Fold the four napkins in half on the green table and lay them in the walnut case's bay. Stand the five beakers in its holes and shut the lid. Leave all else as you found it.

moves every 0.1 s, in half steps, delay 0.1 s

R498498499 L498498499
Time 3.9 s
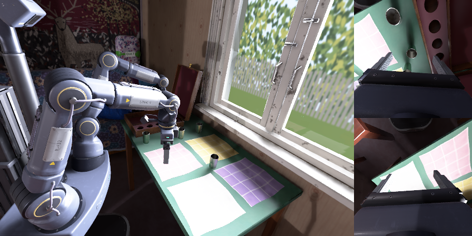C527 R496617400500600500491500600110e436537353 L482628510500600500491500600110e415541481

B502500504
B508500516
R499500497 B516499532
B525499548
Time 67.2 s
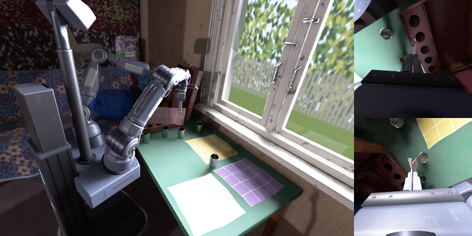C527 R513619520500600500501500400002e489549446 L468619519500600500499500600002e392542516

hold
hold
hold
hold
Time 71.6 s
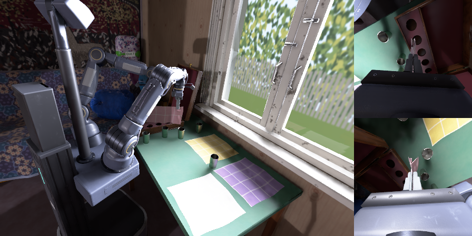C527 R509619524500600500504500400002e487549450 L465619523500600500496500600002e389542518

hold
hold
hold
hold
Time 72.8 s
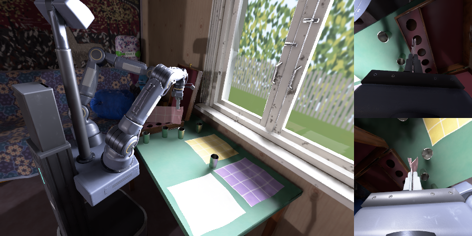C527 R509619524500600500504500400002e487549450 L465619523500600500496500600002e389542518

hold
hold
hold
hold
B499501500
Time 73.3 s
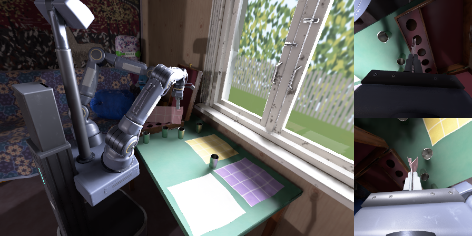C527 R509619524500600500504500400002e487549450 L465619523500600500496500600002e389542518

B491506500
B479513500
B469519499
B470519499
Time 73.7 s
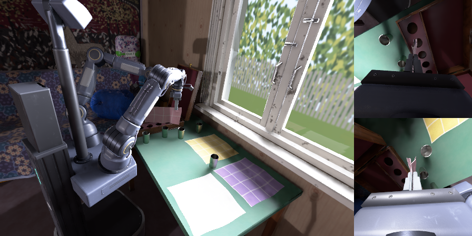C527 R504619522500600500504500400002e483548448 L460619520499600500496500600002e385542516

B479513500
B494508505
B505514518
B511528536
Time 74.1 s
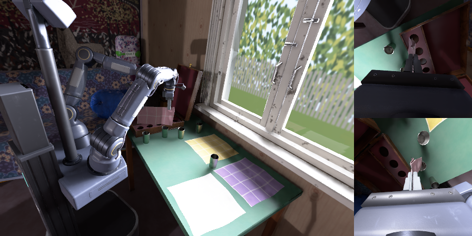C527 R494619521500600500504500400002e473549446 L450619519500600500495500600002e375542513

B513541552
B515549562
B515550563
B514545557
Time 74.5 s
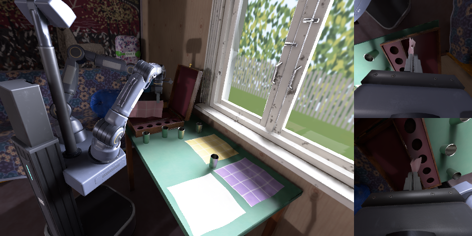C527 R469619552500600500520500402002e462549471 L426619544500600500480500598002e355542525

B511535545
B506520527
hold
hold
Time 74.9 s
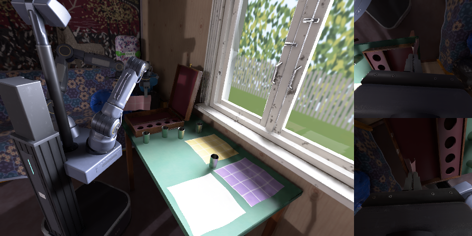C527 R447619572501600500531499405002e447548493 L405619559500600500469500595002e334542533

hold
hold
hold
hold
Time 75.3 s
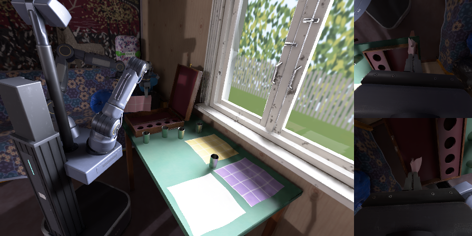C527 R449619571500600500530500405002e447548493 L406619558500600500470500595002e334542533

hold
hold
hold
hold
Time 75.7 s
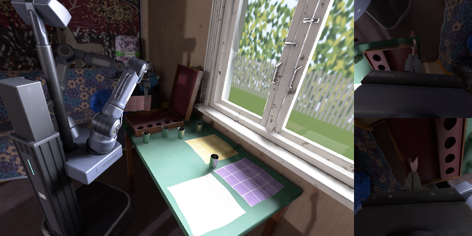C527 R448619571500600500530500405002e447548494 L406619558500600500470500595002e334542533

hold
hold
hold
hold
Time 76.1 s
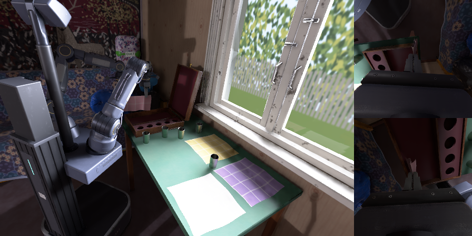C527 R448619571500600500530500405002e447548494 L406619558500600500470500595002e334542533

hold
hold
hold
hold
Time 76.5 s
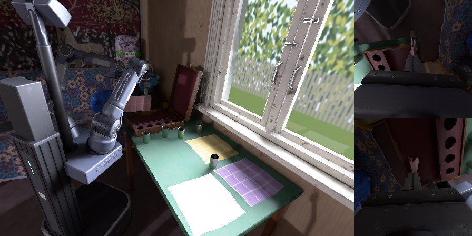C527 R448619571500600500530500405002e447548494 L406619558500600500470500595002e334542533

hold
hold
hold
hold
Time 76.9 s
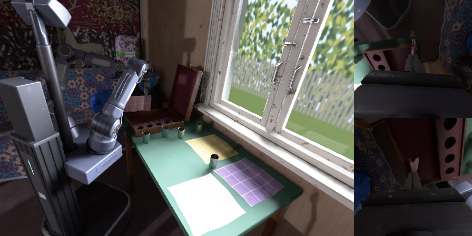C527 R448619571500600500530500405002e447548494 L406619558500600500470500595002e334542533

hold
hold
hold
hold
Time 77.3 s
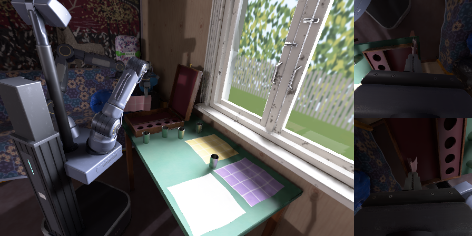C527 R448619571500600500530500405002e447548494 L406619558500600500470500595002e334542533

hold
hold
R502500501500498500500 L503500499500498500500
R504500505 L506500502
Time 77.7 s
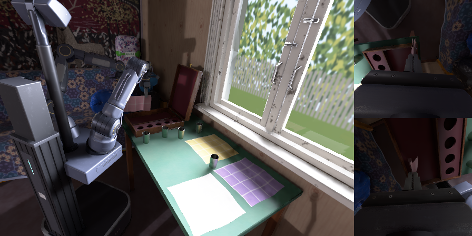C527 R448619571500600500530500405002e447548494 L406619558500600500470500595002e334542533

R510502510500496500500 L512502503500494500500
R515504513500492500500 L518504502500492500500
R519506518500490500500 L524506504500490500500
R523506523500490500500 L529508508500490500500
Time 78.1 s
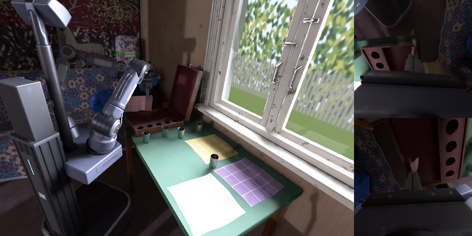C527 R451620574500600500534500406002e448550496 L409620559500600500466500594002e337543534

R524508526501488498500 L530508509501488498500
R526508525501488498500 L533508508501488498500
R525510524500488500500 L533510508500488500500
R525512524500488500500 L530510509500490500500
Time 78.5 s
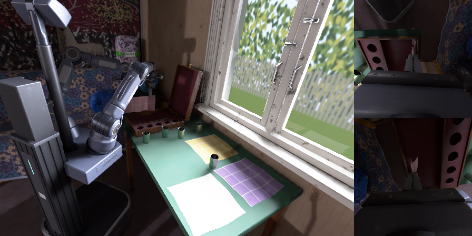C527 R456622579500600500542500409002e449555501 L416622561500600500458500591002e343545535

R521512522502490501500 L528512509500490500500
R519510518503492499500 L524512507501492498500
R516512516501494498500 L521514505501494498500
R511514512500494500500 L514512505500494500500
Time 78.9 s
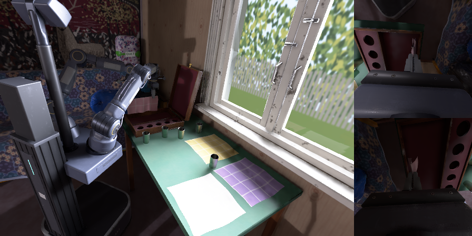C527 R461625584500600501548500412002e450560506 L422625563500600500452500588002e349548537

R507516507 L509516504500496500500
R505518503 L505518503
R503522502 L503522502
R503526502 L503526502
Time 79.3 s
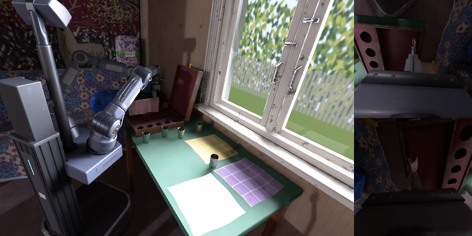C527 R463629586500600500549500413002e451563508 L424629564500600500451500587002e353551538

R503530502 L503530502
R502530501 L502528501
R502526501 L500526500
R500522500 L501524498
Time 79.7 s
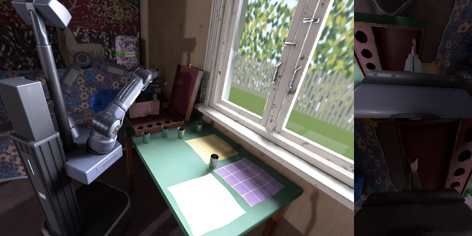C527 R464635587500600500549500413002e452565509 L425635565500600500451500587002e354552539

R501518496 L501520496
R502516494 L502516494
R504512491 L504514491
R505512486 L505514486
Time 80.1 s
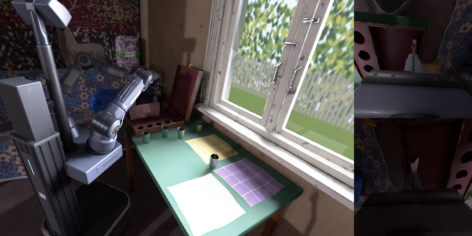C527 R464639586500600500549500413002e453566509 L426639564500600500450500587002e355554540

R507512483 L506512485
R508514481 L507514483
R507516483 L507516483
R507516483 L507518483
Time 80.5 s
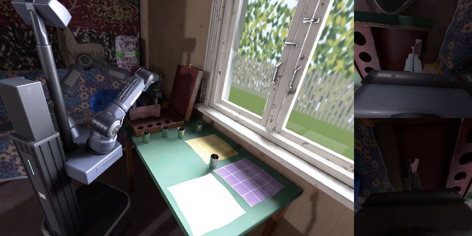C527 R466643583500600500549500413002e455565507 L428643561500600500451500587002e358555540

R508518481 L508518481
R511518481 L509518480
R509520480 L510520478
R508520481 L509520480
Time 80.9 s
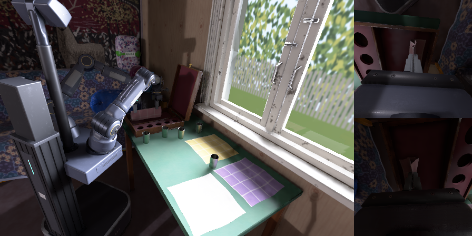C527 R468646579500600500549500413002e457564505 L430646557500600500451500587002e360555539

R506512487 L505512486
hold
hold
hold
hold
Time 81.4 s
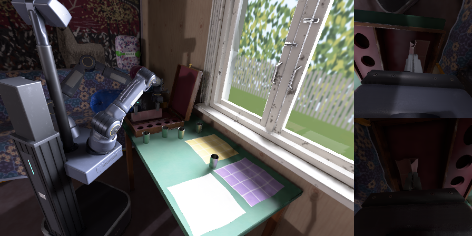C527 R469649577500600500549500413002e458564504 L431649555500600500451500587002e362556538

hold
R496498499
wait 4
R501500496 L501502496
R504504491 L503506492
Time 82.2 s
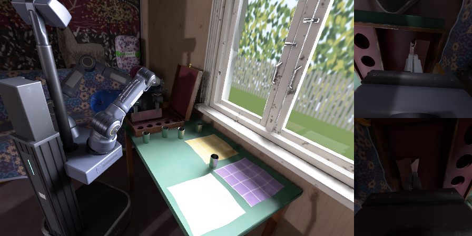C527 R469649577500600500549500413002e458564504 L431648555500600500451500587002e362556538

R506512485 L506512485
R509516480 L509516480
R511520476 L511520476
R514520473 L513522475
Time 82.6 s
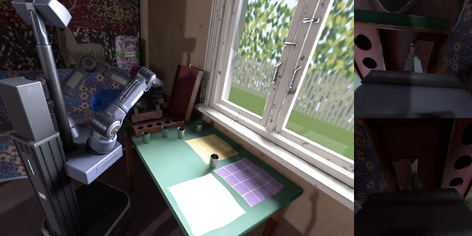C527 R471652574500600500549501413002e460563502 L433652551500600500451500587002e365557538

R513520475 L511520476
R510518478 L511518476
R508516481 L509516480
R507514483 L507516483
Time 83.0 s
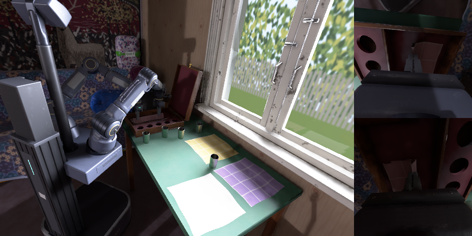C527 R474656570500600500549501413002e461563500 L436656547500600500451500587002e368559536

R507514483 L507514483
R507514483 L507514483
R507514483 L507514483
R509514484 L506514485
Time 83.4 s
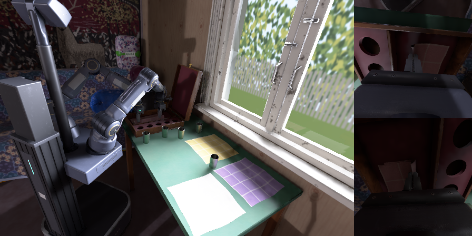C527 R476659566500600500549500413002e463563498 L438659544500600500451500587002e370560535

R506512485 L505512486
R506512485 L505512486
R503508488 L503510488
R502508489 L504508491
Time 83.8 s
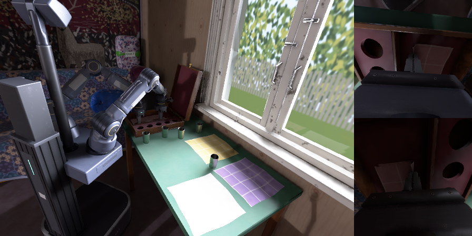C527 R477662564500600501549501413002e464563497 L439662541500600500450500587002e373562534

R502508494 L502506494
R501504496 L501502496
hold
hold
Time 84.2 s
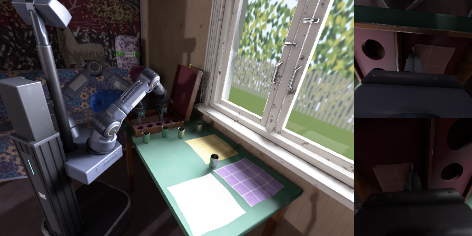C527 R478663562500600500549500413002e465563497 L440663540500600500451500587002e374562534

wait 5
R498498499500498500516 L496498499500500500516
hold
hold
L498500499
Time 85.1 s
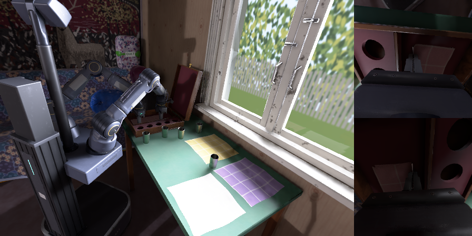C527 R478663562499600500550501413002e465563496 L440663540500600500451500587007e374562534

hold
hold
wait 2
R498496499 L498496499
R498492499 L498494499
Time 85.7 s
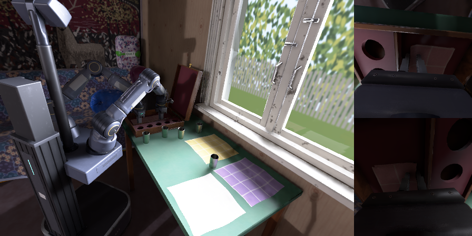C527 R478663562500600500550500413018e465563497 L440663540500600500451500587018e374562534

R498488499 L498488499
R497484498 L498482499
R497478498 L498478499
R498476499 L499478497
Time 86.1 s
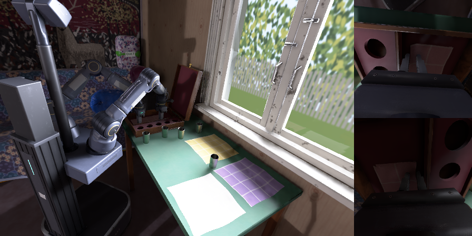C527 R478661562500600500550501413018e465563496 L440661540500600500451500587018e373562534

R498476499 L498478496
R498478499 L499478497
R498480496 L498480499
R499486497 L498486499
